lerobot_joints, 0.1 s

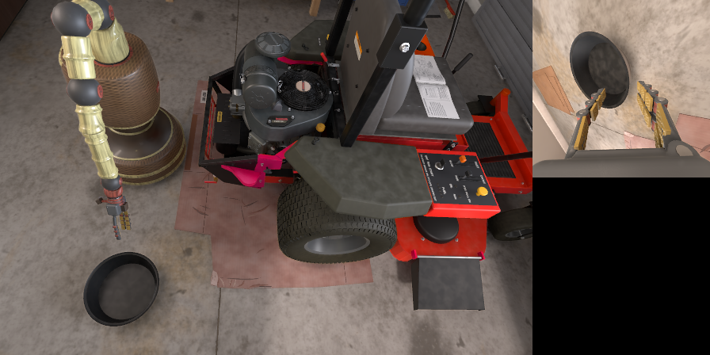R joints 86 65 67 31 0 -14 -79, 72 -646 239, 3 -52 -86, 12 85 -51, 65. Torso joints 15. Camera 613 -1182 1727, 10 51 -86, 99 -1 11
{"j1.pos": 86.3, "j2.pos": 64.8, "j3.pos": 67.5, "j4.pos": 30.6, "j5.pos": -0.4, "j6.pos": -14.3, "j7.pos": -79.4, "grip.pos": 50, "t1.pos": 15.3}

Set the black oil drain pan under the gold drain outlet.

{"j1.pos": 86.4, "j2.pos": 77.3, "j3.pos": 59.8, "j4.pos": 23.8, "j5.pos": 0.7, "j6.pos": -13.5, "j7.pos": -87.2, "grip.pos": 50, "t1.pos": 15.3}
